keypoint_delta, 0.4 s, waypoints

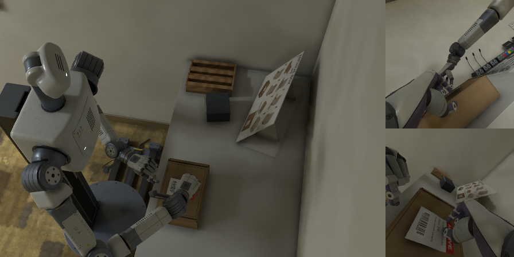R -62 1692 766, 12 95 29, 36 -31 88, 6, tips 15 32 124, 15 62 125, 6 43 74, -10 40 66, -21 39 60. L -207 1700 793, 66 57 -49, -48 82 31, 14, tips 15 -26 124, 15 -67 125, 7 -44 74, -10 -40 66, -22 -39 60. Camera 1793, -2 85 52, 100 3 0

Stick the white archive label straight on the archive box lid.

R499508501495503490502497508t501490503i500501500m500500499r500500499l500500499 L515527508477512492471523487t500500500i500500500m500500500l500500500
